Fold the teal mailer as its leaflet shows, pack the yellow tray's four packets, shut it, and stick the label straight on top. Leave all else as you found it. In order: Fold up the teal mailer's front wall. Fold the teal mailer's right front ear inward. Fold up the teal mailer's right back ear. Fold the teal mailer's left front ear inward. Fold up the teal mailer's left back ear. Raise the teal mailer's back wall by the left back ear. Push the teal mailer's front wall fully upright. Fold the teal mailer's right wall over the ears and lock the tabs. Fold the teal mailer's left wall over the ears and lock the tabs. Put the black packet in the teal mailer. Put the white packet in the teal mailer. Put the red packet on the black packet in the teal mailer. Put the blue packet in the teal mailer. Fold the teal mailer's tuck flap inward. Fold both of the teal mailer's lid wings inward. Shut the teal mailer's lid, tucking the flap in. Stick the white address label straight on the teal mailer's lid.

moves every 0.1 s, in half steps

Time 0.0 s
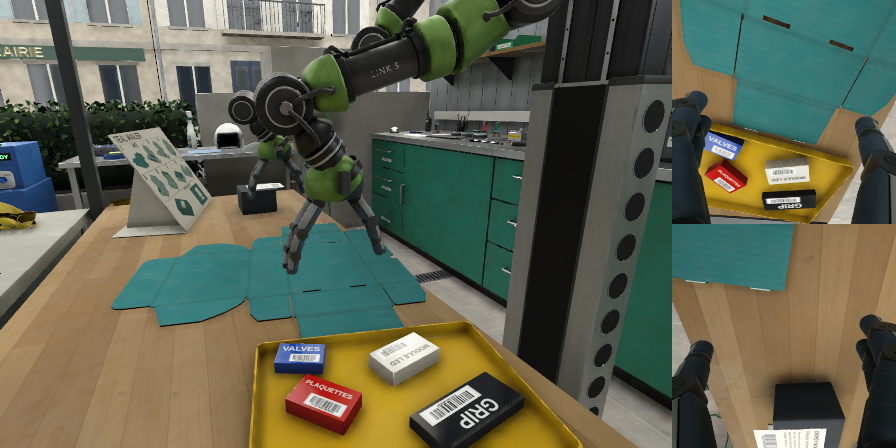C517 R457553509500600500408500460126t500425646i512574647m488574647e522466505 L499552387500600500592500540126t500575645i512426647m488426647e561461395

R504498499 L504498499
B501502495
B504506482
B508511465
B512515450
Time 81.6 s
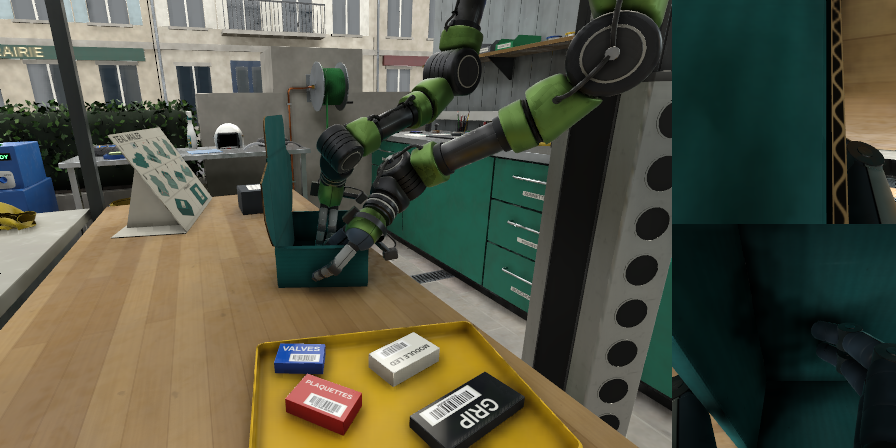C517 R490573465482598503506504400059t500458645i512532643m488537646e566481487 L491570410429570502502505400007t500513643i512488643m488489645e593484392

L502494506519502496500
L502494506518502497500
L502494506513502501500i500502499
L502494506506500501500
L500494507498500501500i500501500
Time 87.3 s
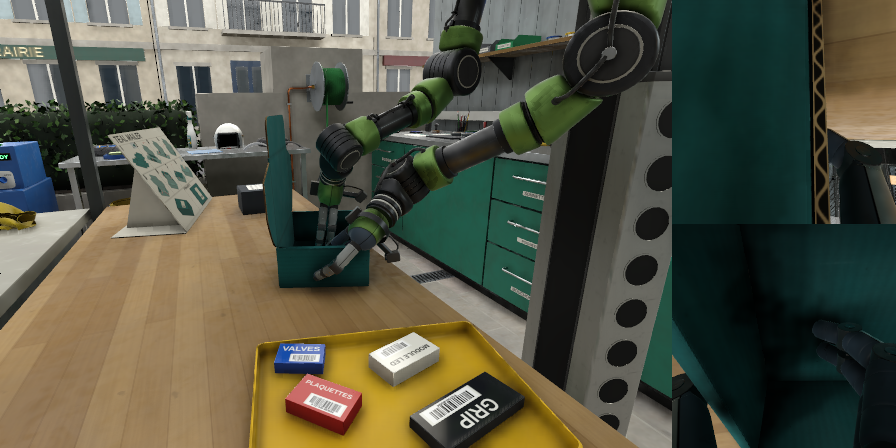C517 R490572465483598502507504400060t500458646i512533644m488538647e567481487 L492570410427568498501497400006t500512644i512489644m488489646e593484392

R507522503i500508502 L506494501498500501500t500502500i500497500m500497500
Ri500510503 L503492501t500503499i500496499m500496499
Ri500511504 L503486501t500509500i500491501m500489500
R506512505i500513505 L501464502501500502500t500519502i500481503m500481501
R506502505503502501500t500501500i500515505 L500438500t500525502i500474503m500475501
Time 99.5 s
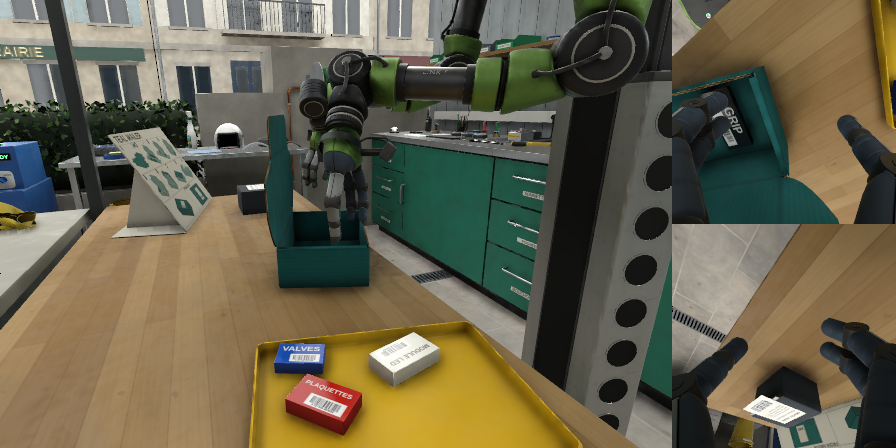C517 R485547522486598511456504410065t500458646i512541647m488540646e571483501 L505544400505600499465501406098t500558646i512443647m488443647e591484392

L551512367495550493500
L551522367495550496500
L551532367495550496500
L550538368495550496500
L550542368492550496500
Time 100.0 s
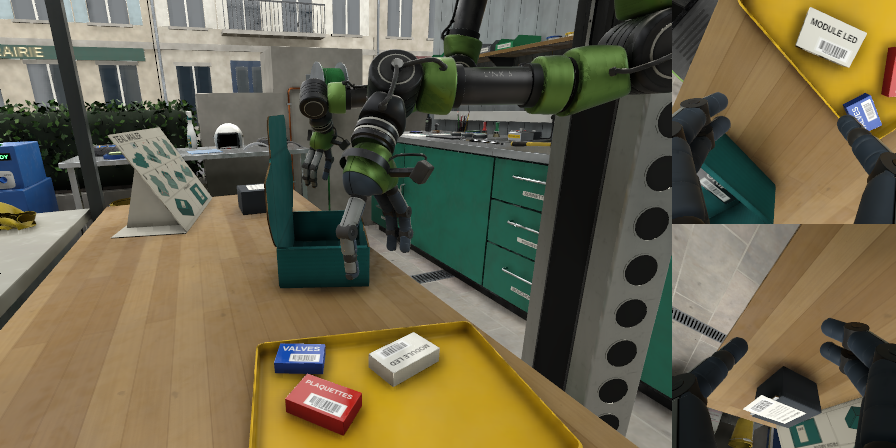C517 R485547522486598511456504410065t500458646i512541647m488540646e571483501 L515549372508600494434501424098t500558646i512443647m488443647e608483391

L551546370492550496500
L542538393493540497500
L527524430
hold
L505504489498504501500
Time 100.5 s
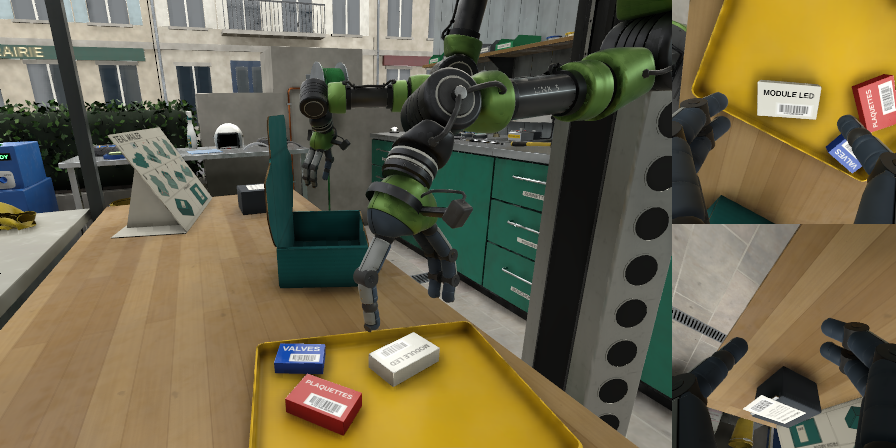C517 R485547522486598512456504410065t500458646i512541647m488540646e571483501 L522555353508599489418500443098t500558646i512443647m488443647e612483396

hold
hold
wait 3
L501500502
L502500503
hold
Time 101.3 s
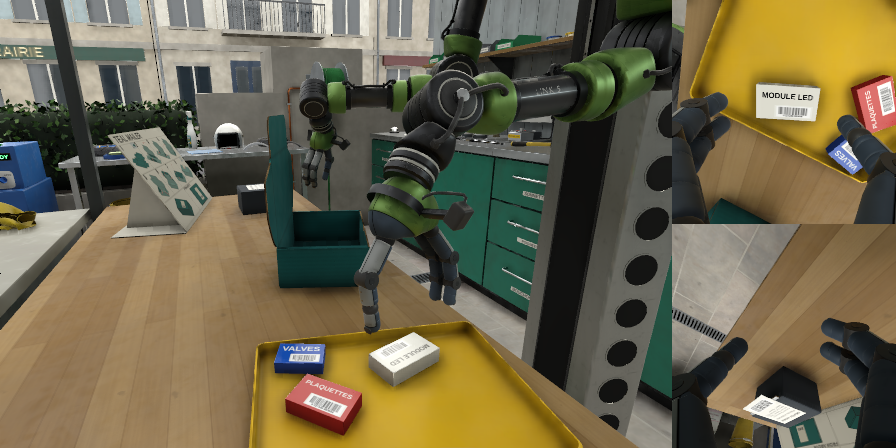C517 R485547522486598512456504410065t500458646i512541647m488540646e571483501 L522556353508599489418500443098t500558646i512443647m488443647e612482396

hold
hold
L498536497500498500500t500496500i500503500m500503500
L493574493500496500500i500504500m500504500
L493592493t500496500i500504500m500504500
L497584495t500496500i500504500m500504500
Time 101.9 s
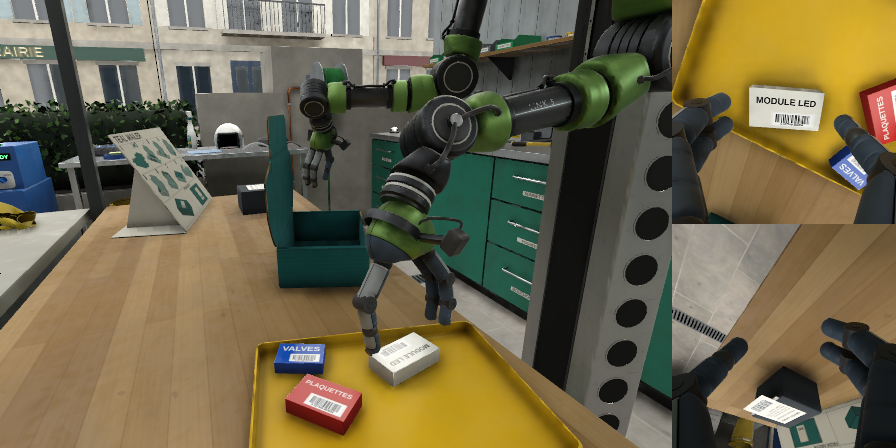C517 R485547522486598512456504410065t500458646i512541647m488540646e571483501 L521564352508599489419500442091t500555646i512446647m488447647e609483395

L499554498t500495500i500504500m500504500
L502528499i500504500m500504500
Lt500495500i500505500m500504500
Lt500495500i500505500m500504500
Lt500495500i500505500m500505500
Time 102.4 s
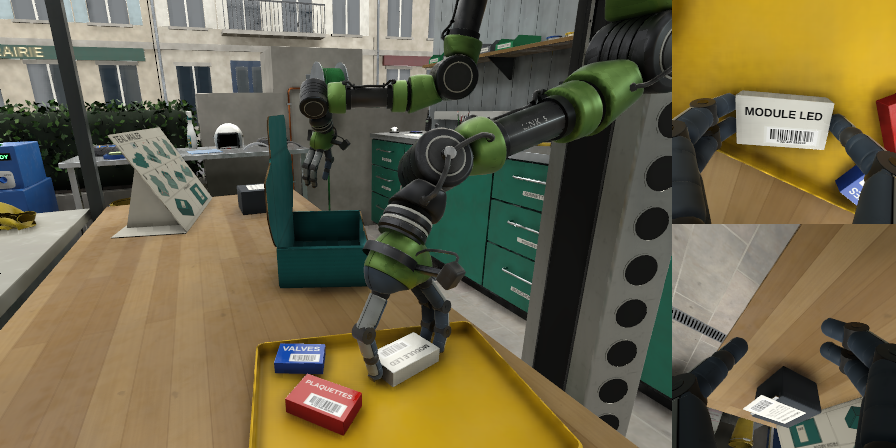C517 R485547522486598512456504410065t500458646i512541647m488540646e571483501 L520572352508599489419500442079t500548646i512452647m488452647e606483394

Lt500501500i500500499
Lt500498500i500501500m500501500
Lt500493500i500505500m500504500
Lt500487499i500508500m500507500
Li500509500m500508500
Lt500488499i500510500m500510500
Li500511499
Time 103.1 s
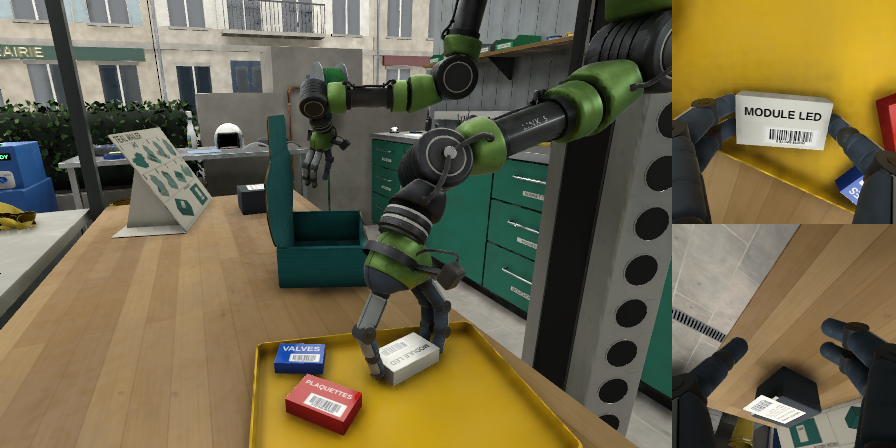C517 R485547522486598512456504410065t500458646i512541647m488540646e571483501 L520572352508599489419500442074t500545645i512454646m488454647e606483394

hold
hold
L498462511
L495426528500502500500
L487410558500508500500
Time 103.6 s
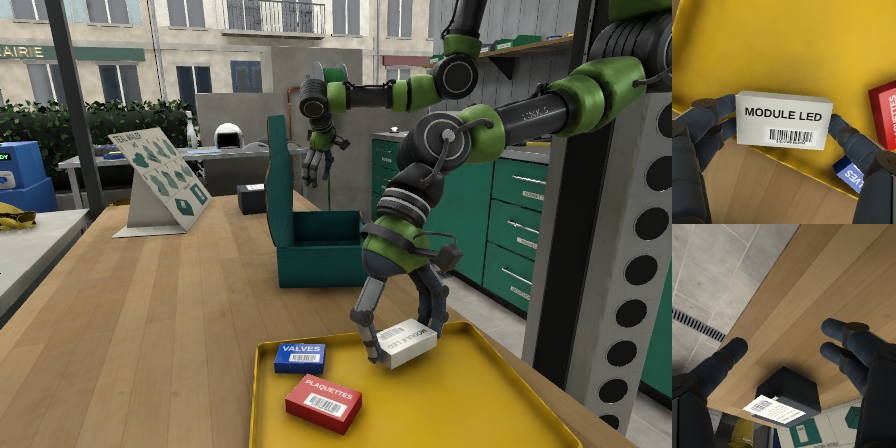C517 R485547522486598512456504410065t500458646i512541647m488540646e571483501 L520565354508599489418500442074t500545645i512454646m488454647e608483394

L480420584500512500500
L473436609500518500500
L467448625500520500500
L466456633502522499500
L465460636502522499500
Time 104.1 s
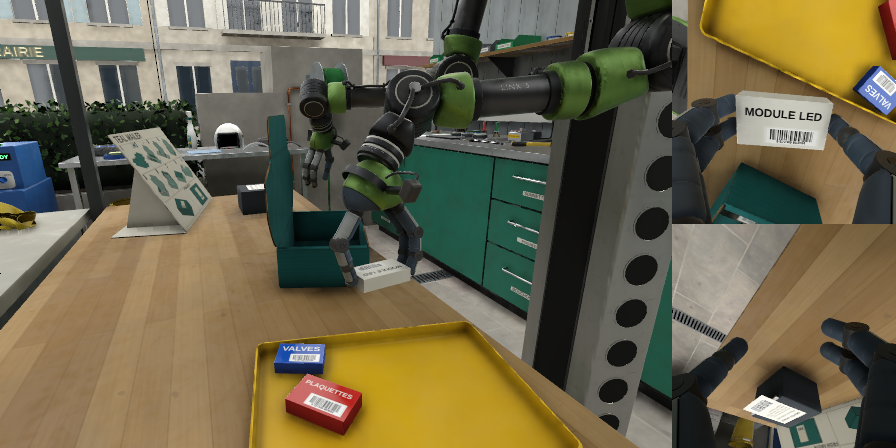C517 R485547522486598512456504410065t500458646i512541647m488540646e571483501 L514553377507599487412500453074t500545645i512454646m488454647e611483391

L464460637502522499500
L465462639502522499500
L466468640502522499500
L464474642503524501500
L464484642503524501500
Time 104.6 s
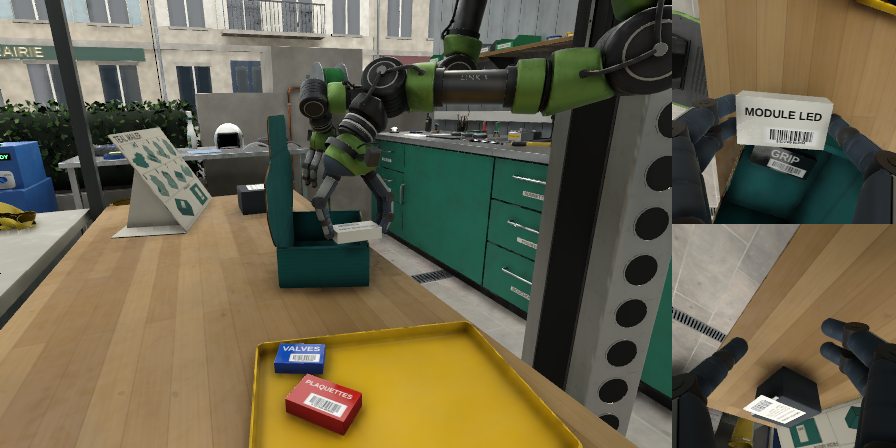C517 R485547522486598512456504410065t500458646i512541647m488540646e571483501 L506546406505599486405500468074t500545645i512454646m488454647e602484388

L464490642503524501500
L464498642500522500500
L464502642500522500500
L464506642502522499500
L464508642503522501500
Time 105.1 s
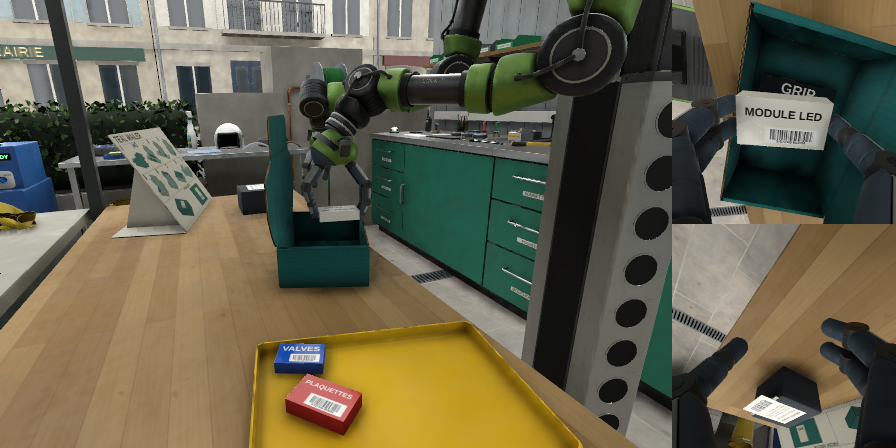C517 R485547522486598512456504410065t500458646i512541647m488540646e571483501 L498546435503599485401500484074t500545645i512454646m488454647e587484396

L463510640503522501500
L466516633503522501500
L472534614502518499500
L480560587501514502500
L488588552501510502500
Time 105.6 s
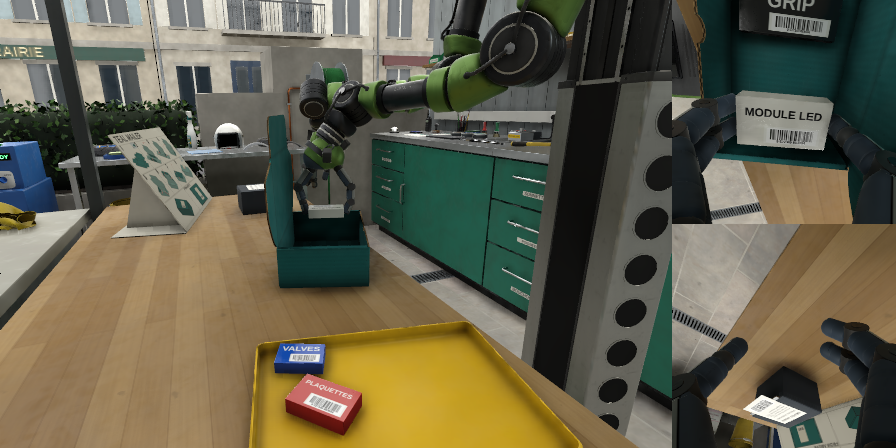C517 R485547523486598511456504410065t500458646i512541647m488540646e571483501 L492554459501599485400500497074t500545645i512454646m488454647e573479410

L495608525
L500604507
L503584501
L503552498
hold
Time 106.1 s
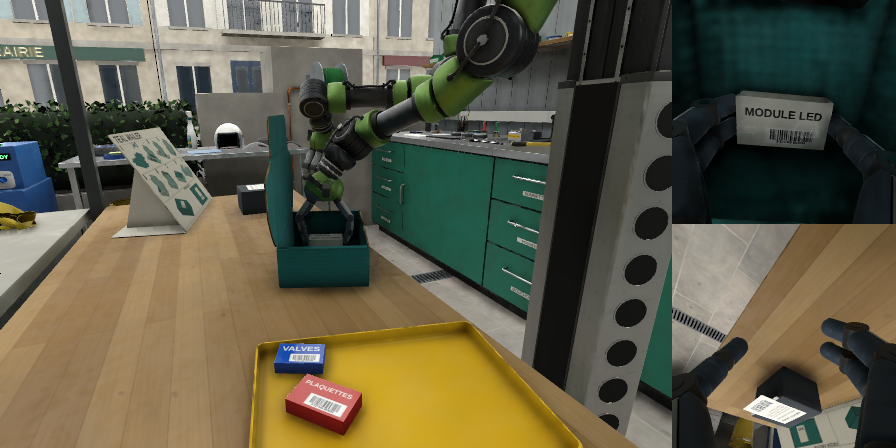C517 R485547522486598511456504410065t500458646i512541647m488540646e571483501 L492571461500599486400500498074t500545645i512454646m488454647e566475418

hold
hold
hold
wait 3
L502498496
hold
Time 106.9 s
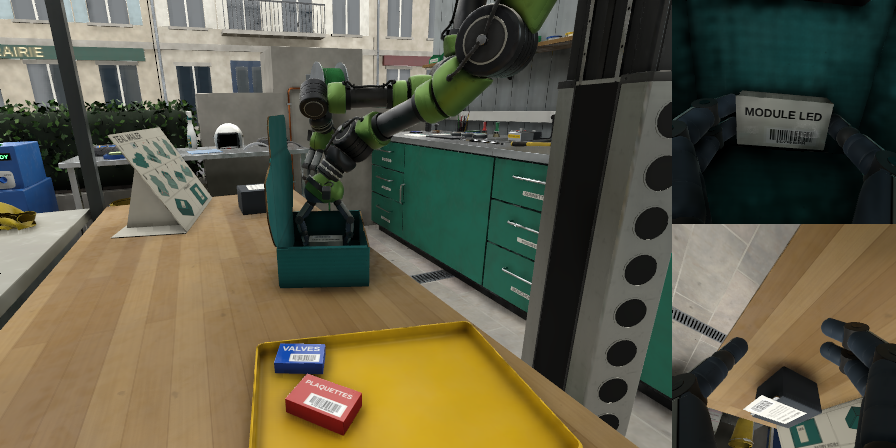C517 R485547522486598511456504410065t500458646i512541647m488540646e571483501 L492572461500599486400500498074t500545645i512454646m488454647e565475418

hold
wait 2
Lt500494500i500505500m500505500
Lt500501500i500500501m500500501
Lt500501500i500499500m500498500
Lt500502500i500498500m500497500
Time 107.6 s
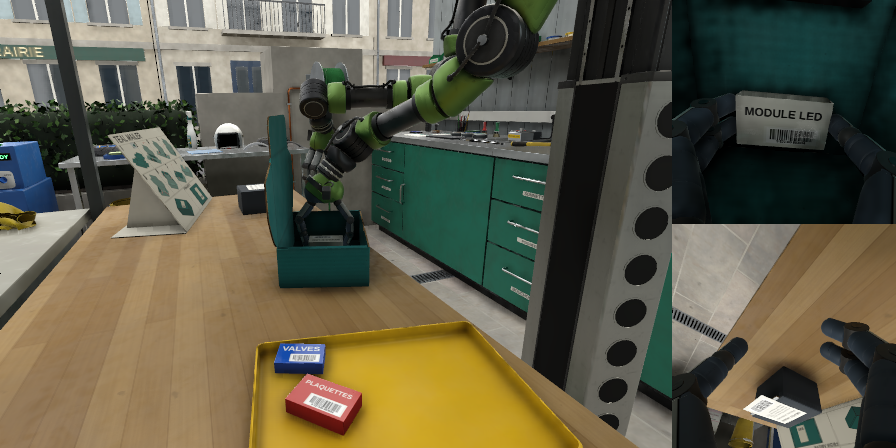C517 R485547522486598511456504410065t500458646i512541647m488540646e571483501 L492572461500599486400500498077t500547645i512452647m488452647e566475418

Lt500503500i500497500m500497500
Lt500509500i500492500m500493500
Li500493500m500494500
Li500496500
Lm500499499
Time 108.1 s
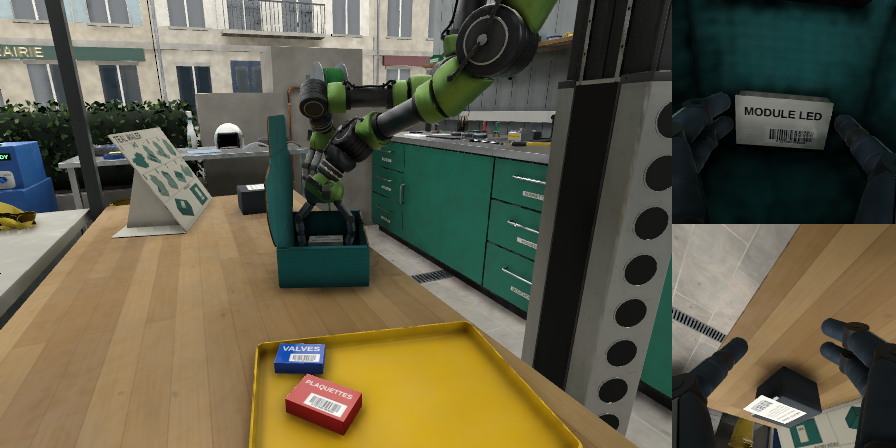C517 R485547522486598511456504410065t500458646i512541647m488540646e571483501 L492572461500599486400500498094t500556645i512445647m488446646e566475418

hold
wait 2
L503474498
L503430498
L505396489500498500500
L507384475500494500500
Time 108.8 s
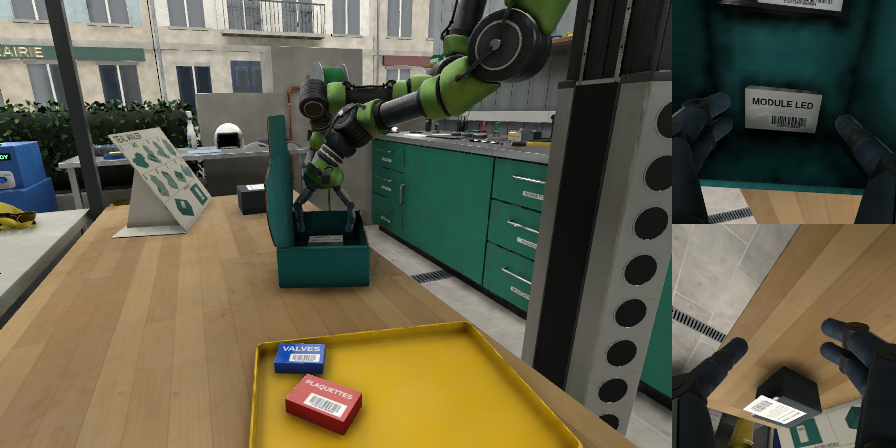C517 R485547523486598511456504410065t500458646i512541647m488540646e571483501 L492561460500599486400500498094t500556645i512445647m488445646e569477414

L512396455502490499500
L515414431502484499500
L520438406503478501500
L524460384503472501500
L528474369503468501500
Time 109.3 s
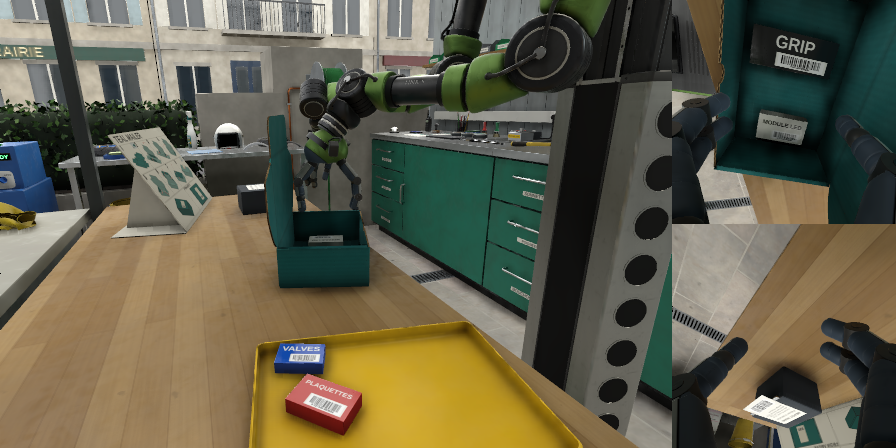C517 R485547522486598511456504410065t500458646i512541647m488540646e571483501 L495547444502599488401500484094t500556645i512445647m488445646e579482403

L530482360503466501500
L530484357503464501500
L532484356504464502500
L530486357504464502500
L528490359503466501500
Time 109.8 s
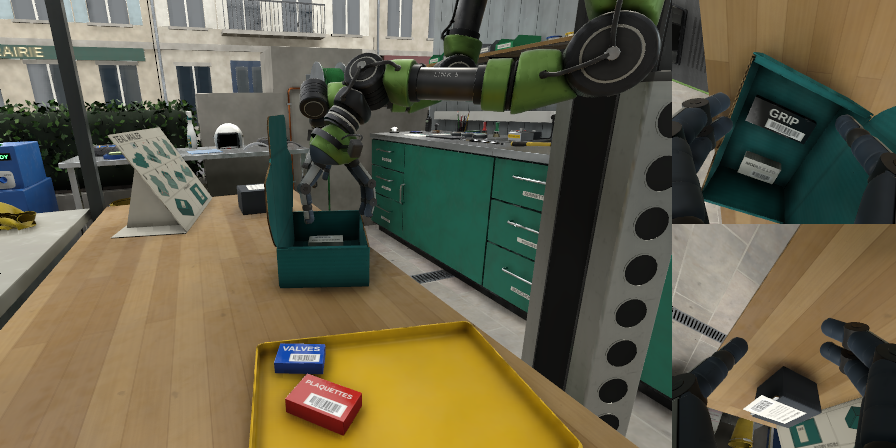C517 R485547522486598511456504410065t500458646i512541647m488540646e571483501 L500544415503600493408500460094t500556645i512445647m488445646e593484392

L522494360501466502500
L517500359501466502500
L510508359502466503500
L501514358502466503500
L497520359501466504500
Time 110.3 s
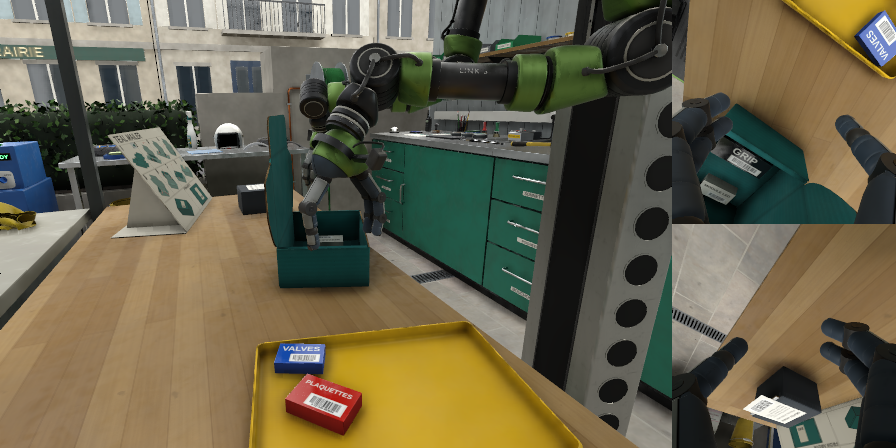C517 R485547522486598511456504410065t500458646i512541647m488540646e571483501 L502545386504600496420501439094t500556645i512445647m488445646e600484390

L491526358499464503500
L490528359499464503500
L485530359502466503500
L485530359502466503500
L484530358501466504500
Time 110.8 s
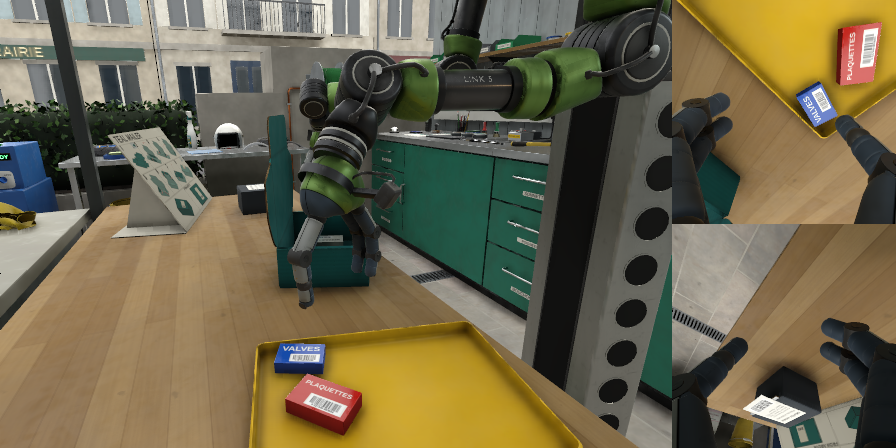C517 R485547522486598511456504410065t500458646i512541647m488540646e571483501 L500551357502600499438501422094t500556645i512445647m488445646e594484390

L484528358501466504500
L485528359501466504500
L488524381499470503500
L494514424
hold
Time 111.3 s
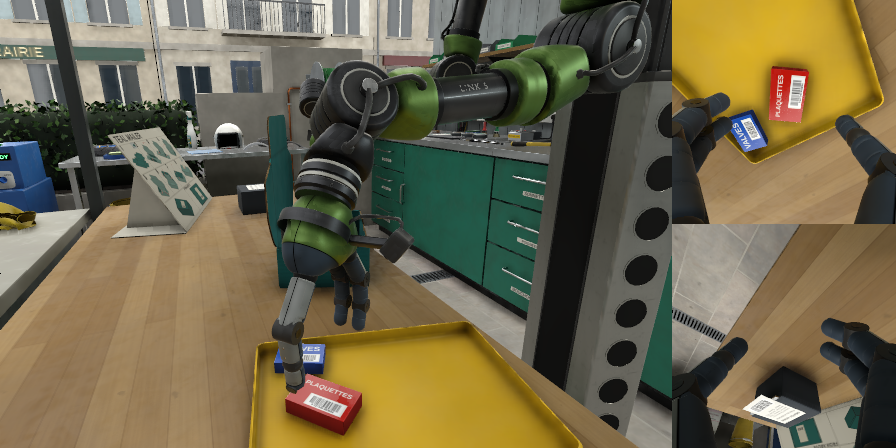C517 R485547522486598512456504410065t500458646i512541647m488540646e571483501 L497556334501600500455501411094t500556645i512445647m488445646e582483385

hold
hold
hold
hold
hold
L499500503
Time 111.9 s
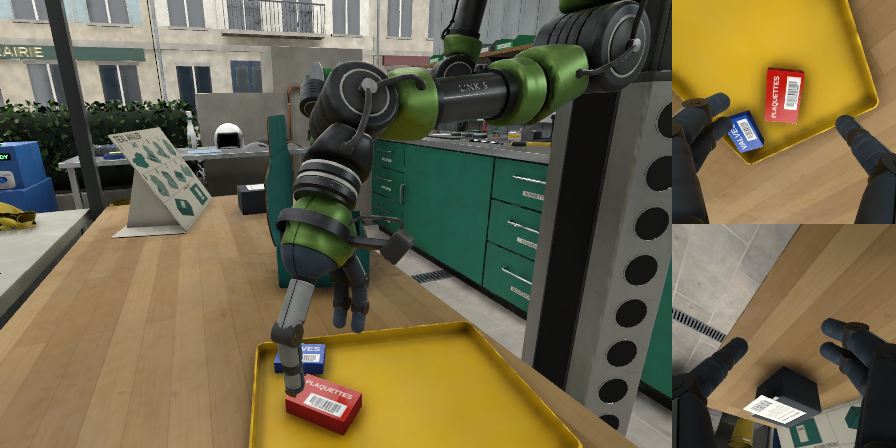C517 R485547522486598512456504410065t500458646i512541647m488540646e571483501 L497556333501600500455500411094t500556645i512445647m488445646e582483384

hold
hold
hold
hold
L501508502501500502500t500494500i500505500m500506500
L500518500
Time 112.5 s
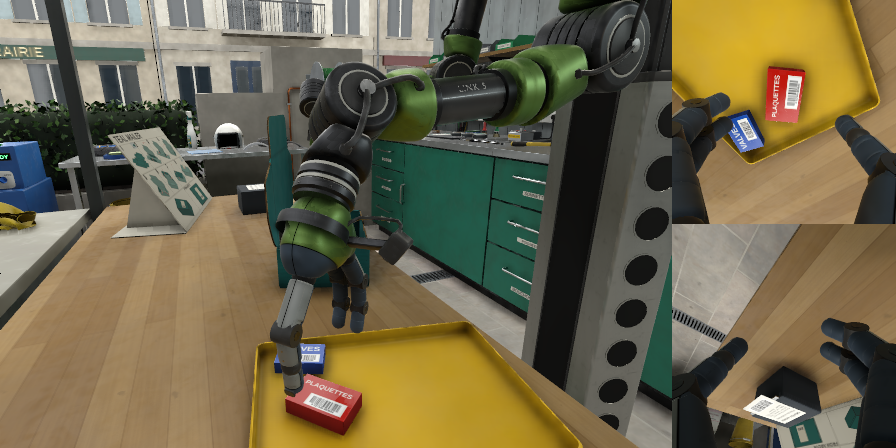C517 R485547522486598512456504410065t500458646i512541647m488540646e571483501 L497556334500600500455500411092t500555645i512446647m488447646e582483384

L500526500t500494500i500505500m500506500
L500528500t500494500i500505500m500506500
L501530502t500494500i500505500m500506500
L501530502500502500500t500495500i500505500m500506500
L501530502t500495500i500505500m500505500
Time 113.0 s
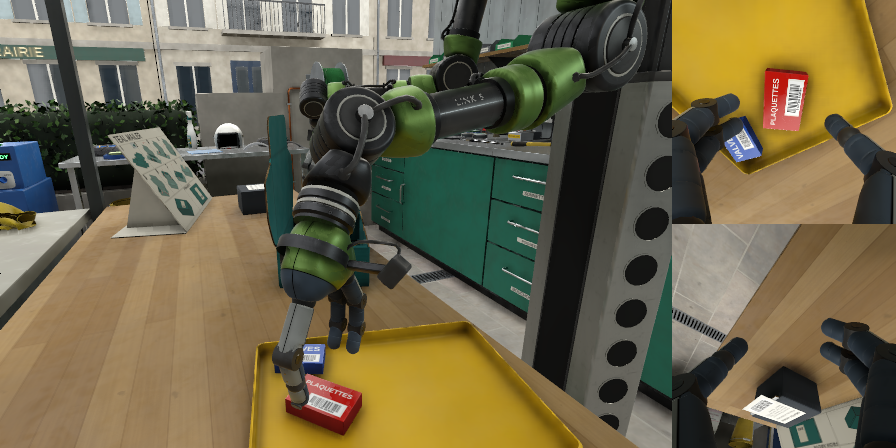C517 R485547522486598512456504410065t500458646i512541647m488540646e571483501 L496562334500600500455500411073t500545645i512454647m488456646e580483384

L500528500t500495500i500505500m500505500
L500530500t500495500i500505500m500505500
L500530500t500495500i500505500m500505500
L501534502501500502500t500495500i500505500m500505500
L501534502t500495500i500505500m500505500
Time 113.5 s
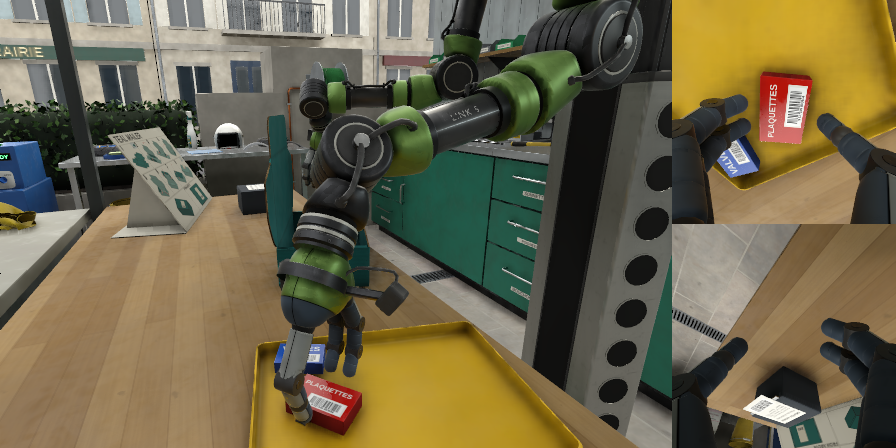C517 R485547522486598512456504410065t500458646i512541647m488540646e571483501 L496569334500600500454500411059t500538645i512461647m488463646e578482383

L503526501t500495500i500505500m500505500
Lt500495500i500505500m500505500
Lt500495500i500505500m500505500
Lt500495500i500505500m500505500
Lt500495500i500505500m500505500
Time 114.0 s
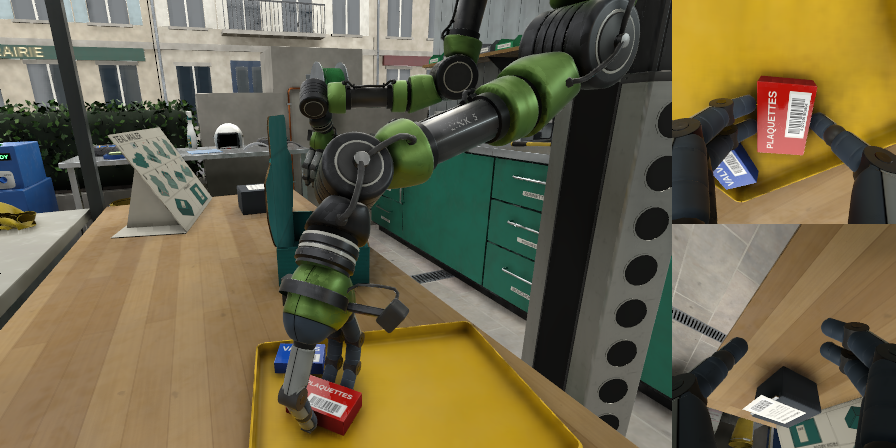C517 R485547522486598512456504410065t500458646i512541647m488540646e571483501 L496572334500600501454500411045t500531645i512468647m488470646e577482382

Lt500500501i500505500m500501500
Lt500501500i500505500m500499500
Lt500496499i500501500m500502500
Lt500491498i500504499m500506499
Lt500487496i500507498m500509498
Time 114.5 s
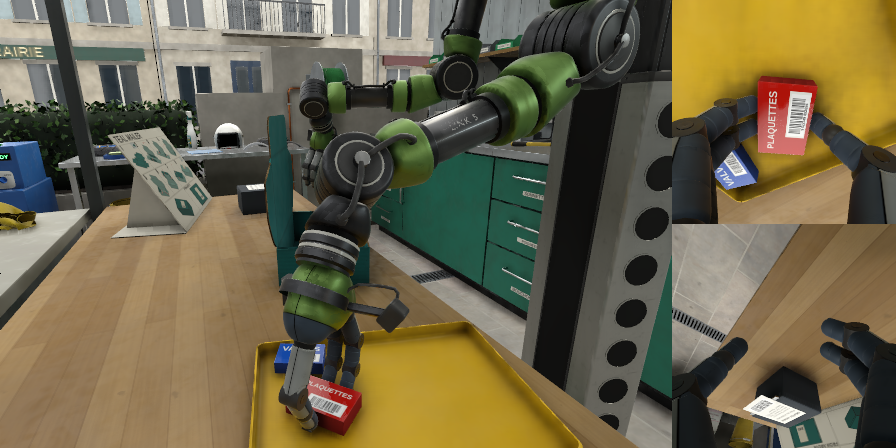C517 R485547522486598512456504410065t500458646i512541647m488540646e571483501 L496572334500600501454500411041t500529645i512471647m488471647e577482382

Lt500488497i500508498
Li500509498m500510498
hold
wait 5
L502460510499498498500
L502426523499496498500
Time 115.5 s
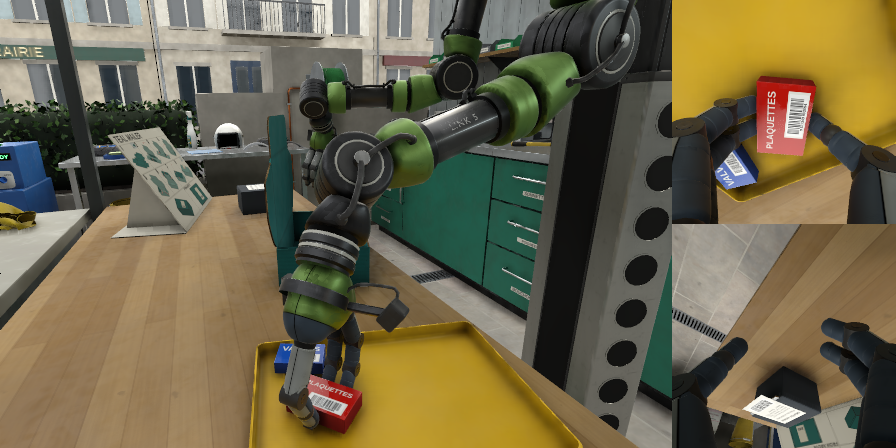C517 R485547522486598512456504410065t500458646i512541647m488540646e571483501 L496571334500600501455500411040t500528645i512471647m488471647e577482382

L499408552497492499500
L501416579500490500500
L501432607500486500500
L500444622500482500500
L498452630500480500500
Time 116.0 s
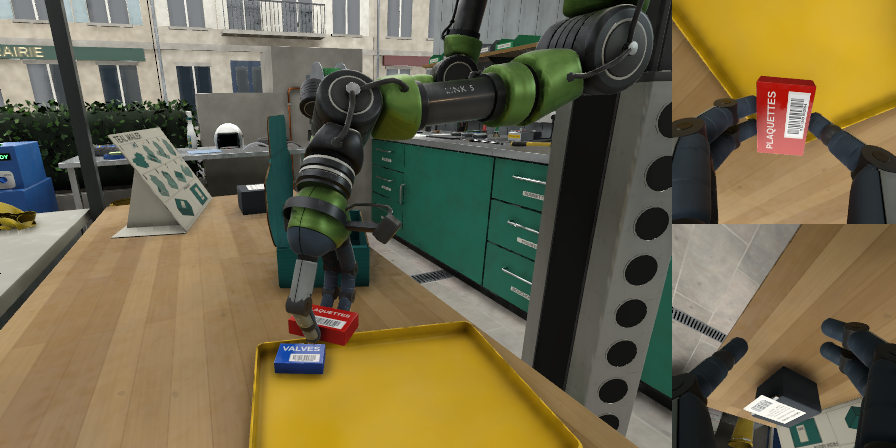C517 R485547522486598512456504410065t500458646i512541647m488540646e571483501 L496555350500600500462499408040t500528645i512471647m488471647e585484388

L498454633500480500500
L499458635502480499500
L500462636502480499500
L498470638502480499500
L496478639502480499500
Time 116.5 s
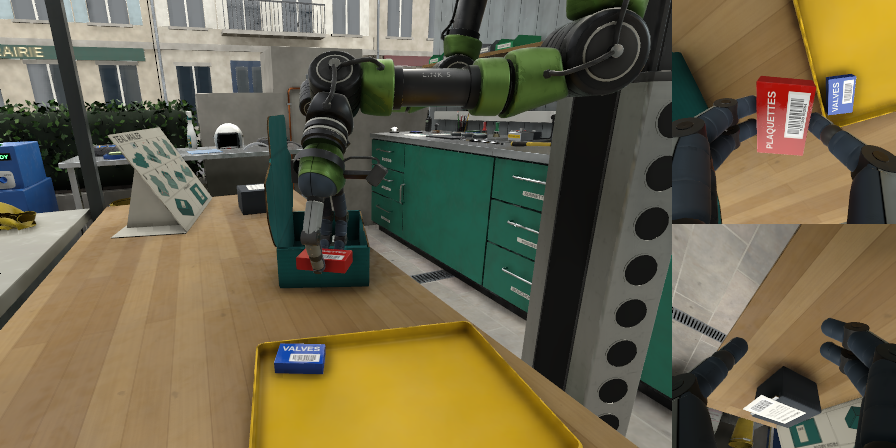C517 R485547522486598512456504410065t500458646i512541647m488540646e571483501 L495547377500600499475499403040t500528645i512471647m488471647e586484391

L496488639502478499500
L498496640502478499500
L496502642502480499500
L499506642502480499500
L499508642502480499500
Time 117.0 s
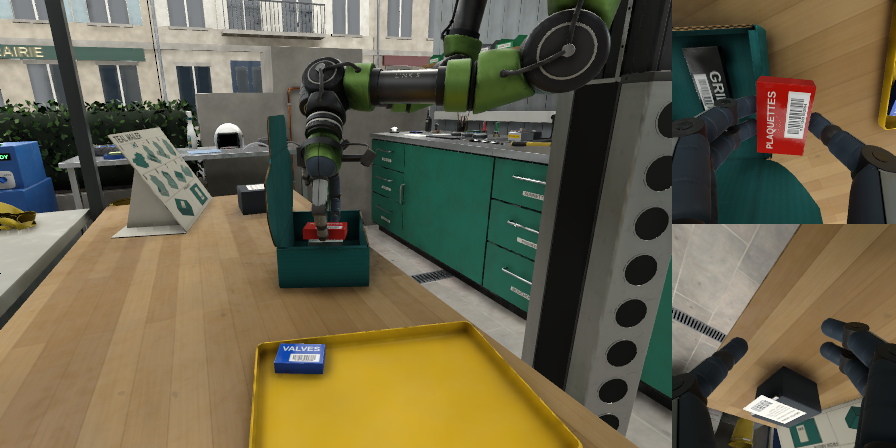C517 R485547522486598512456504410065t500458646i512541647m488540646e571483501 L494546406500600499490499401040t500528645i512471647m488471647e578482396

L498512638501480502500
L498528620501482502500
L500548598500486500500
L500578563502492499500
L501598533
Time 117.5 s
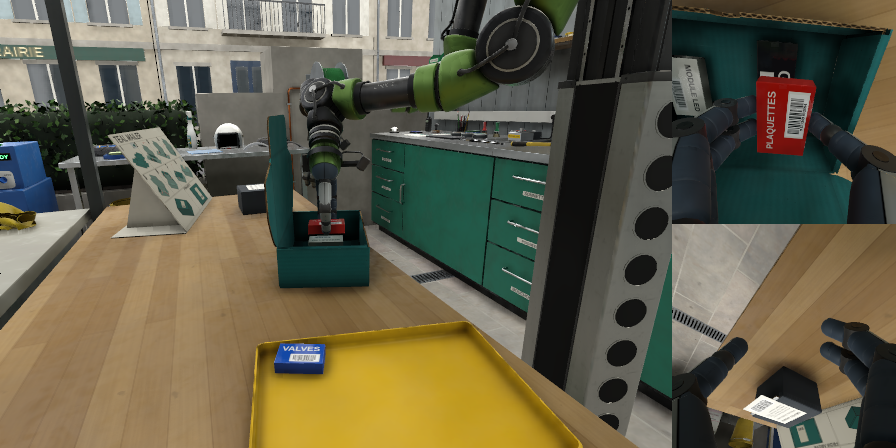C517 R485547523486598511456504410065t500458646i512541647m488540646e571483501 L494556430500600499501499400040t500528645i512471647m488471647e565478408

L502596510
L504578502
L504548499
hold
hold
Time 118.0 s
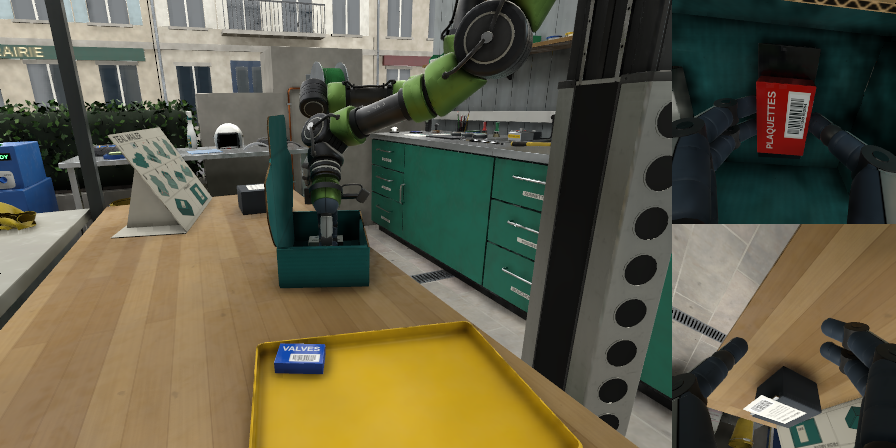C517 R485547522486598512456504410065t500458646i512541647m488540646e571483501 L494569431501600499502499400040t500528645i512471647m488471647e562476410

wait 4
L501498497
hold
L501500497
hold
hold
hold
Lt500495499i500505499m500505499
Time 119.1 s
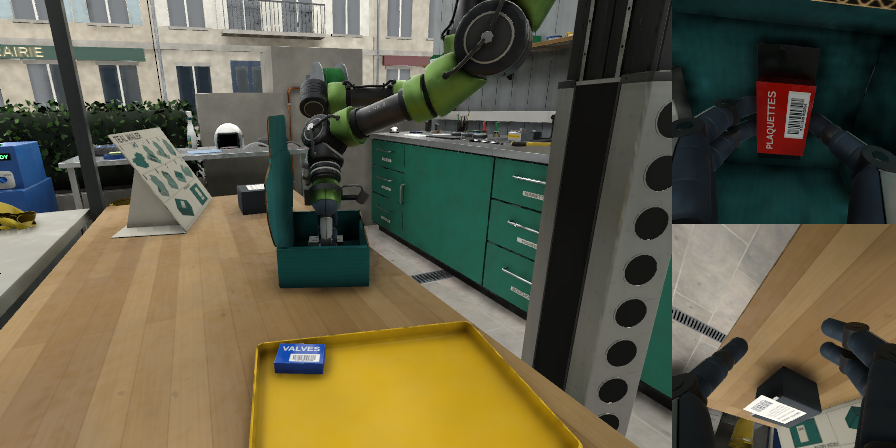C517 R485547522486598511456504410065t500458646i512541647m488540646e571483501 L494569431500600500501500400040t500528645i512471647m488471647e561476410

Lt500501500i500501500m500501500
L502498499t500501500i500498500m500498500
Lt500502500i500497500m500497500
Lt500503500i500496500m500496500
Lt500508500i500493500m500493500
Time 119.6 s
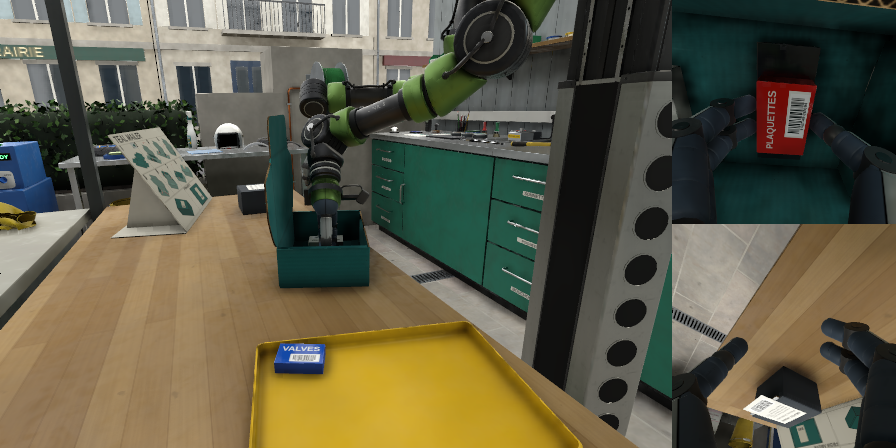C517 R485547522486598511456504410065t500458646i512541647m488540646e571483501 L494569431500600500501500400047t500532645i512467647m488468647e561476410

Lt500516500i500485500m500485500
Lt500520500i500482500m500482500
Lm500486500
hold
hold
hold
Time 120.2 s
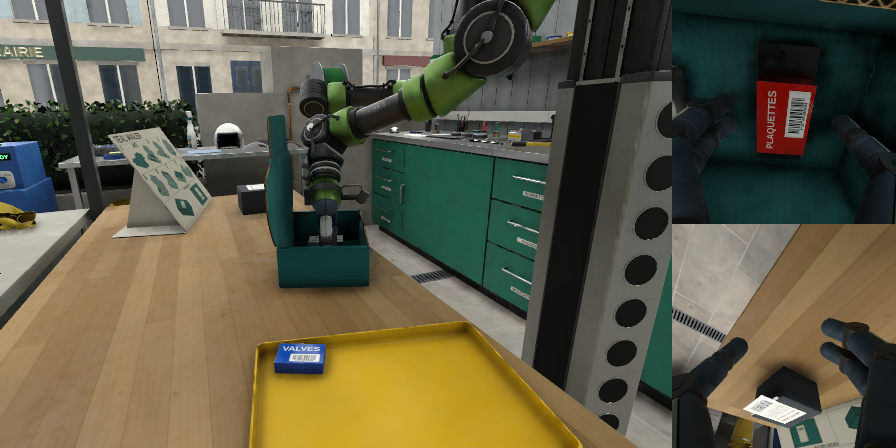C517 R485547522486598511456504410065t500458646i512541647m488540646e571483501 L494569431500600500501500400087t500553645i512449647m488449647e561476410

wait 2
L502476499501498502500
L503434498
L505402494502492503500
L508392487505484507500
L512404479509470513500
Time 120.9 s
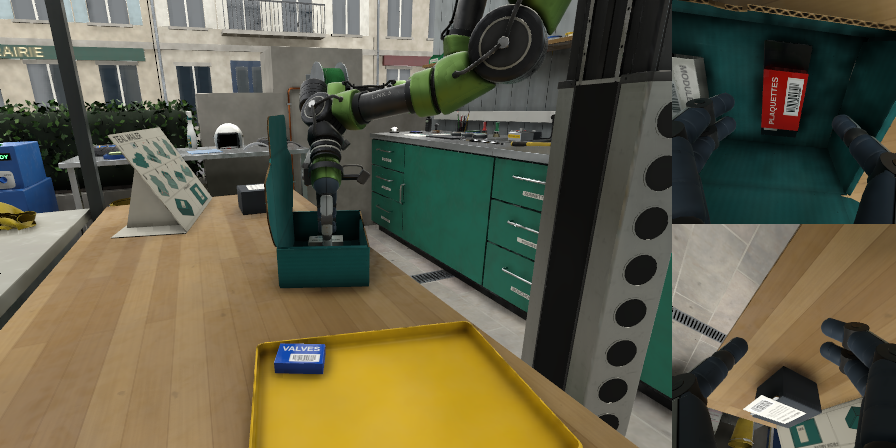C517 R485547522486598511456504410065t500458646i512541647m488540646e571483501 L494556430498600501505501400087t500553645i512449647m488449647e567478406

L517426471514454520500
L520446462518440526500
L522464458522430531500
L524474454524424532500
L526480453526420531500
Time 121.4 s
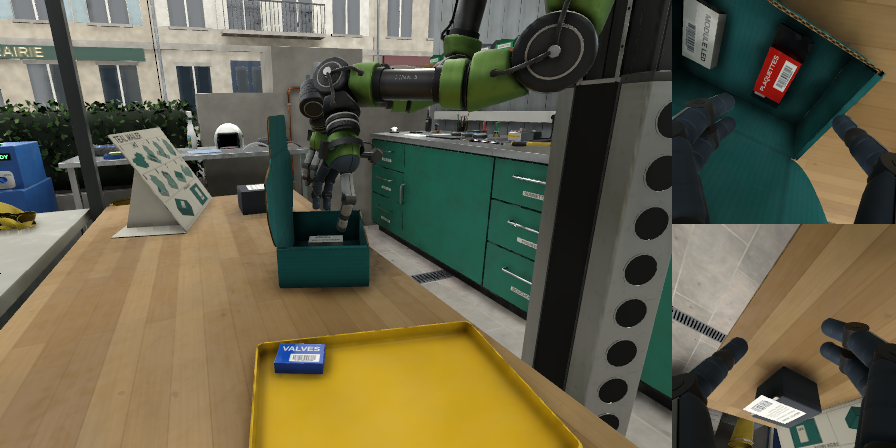C517 R485547522486598511456504410065t500458646i512541647m488540646e571483501 L497545424478597509543518411087t500553645i512449647m488448647e580483398

L526482450529418524500
L526482450531418520500
L525480448533416516500
L523480450534416510500
L518486449535416505500
